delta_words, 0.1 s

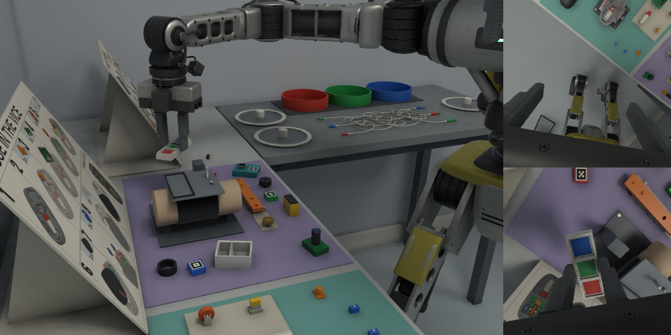R -156 323 852, 0 100 0, 96 1 -30, 31. L 285 63 440, 0 100 0, -67 0 74, 110. Base. Camera 454, 0 41 91, 100 1 0

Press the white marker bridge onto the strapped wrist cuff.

R right 9 up 11 near 47 ccw 15 tipright 1 close 30 L right 0 B500500500
